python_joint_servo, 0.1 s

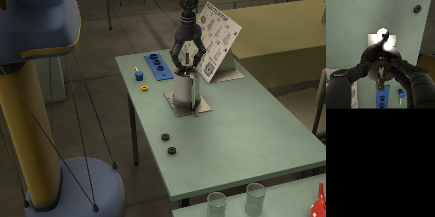R joints 107 37 -120 124 -66 0 -14, 609 -164 193, 0 0 -100, -99 -13 0, 40, tips 0 -32 176, 15 31 178, -15 30 178. Torso joints 784. Base. Camera 336 -1520 876, 10 83 -55, 99 -14 -3
arm.servo_j([1.861, 0.639, -2.097, 2.166, -1.153, 0.002, -0.236])
arm.gripper.move(0.040)
arm.move_thumb(0.000, -0.032, 0.176)
arm.move_index(0.015, 0.031, 0.178)
arm.move_middle(-0.015, 0.030, 0.178)
torso.move(0.784)
base.move(0.000, 0.000, 0.000)

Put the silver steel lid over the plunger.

arm.servo_j([1.852, 0.639, -2.100, 2.162, -1.150, -0.007, -0.240])
arm.gripper.move(0.025)
arm.move_thumb(0.000, -0.007, 0.167)
arm.move_index(0.015, 0.012, 0.172)
arm.move_middle(-0.015, 0.010, 0.172)
